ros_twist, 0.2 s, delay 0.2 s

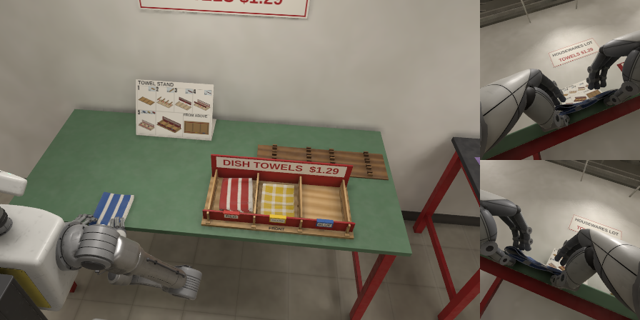R 447 -62 13, 85 35 -39, 42 0 91, 31, tips 14 25 134, 25 72 136, 7 71 136, -11 71 131. L 447 36 12, 85 -36 -40, -43 0 -91, 28, tips 14 -25 134, 25 -69 136, 6 -69 135, -11 -70 131. Base. Camera -464 -684 1363, 71 7 -70, 11 -99 1

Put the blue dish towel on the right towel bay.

right_twist: {linear: {x: -0.008, y: 0.001, z: 0.006}, angular: {x: 0.00, y: 0.00, z: 0.00}}
right_gripper: {position: 0.015}
right_thumb: {thumb_x: 0.001, thumb_y: 0.011, thumb_z: 0.002}
right_index: {index_x: 0.000, index_y: -0.018, index_z: 0.000}
right_middle: {middle_x: 0.000, middle_y: -0.018, middle_z: 0.000}
right_ring: {ring_x: 0.000, ring_y: -0.015, ring_z: 0.000}
left_twist: {linear: {x: -0.004, y: -0.002, z: 0.003}, angular: {x: 0.00, y: 0.00, z: 0.00}}
left_gripper: {position: 0.014}
left_thumb: {thumb_x: 0.002, thumb_y: -0.011, thumb_z: 0.000}
left_index: {index_x: 0.000, index_y: 0.018, index_z: 0.000}
left_middle: {middle_x: 0.000, middle_y: 0.015, middle_z: 0.000}
left_ring: {ring_x: 0.000, ring_y: 0.015, ring_z: 0.000}
cmd_vel: {linear: {x: 0.000, y: 0.000}, angular: {z: 0.00}}
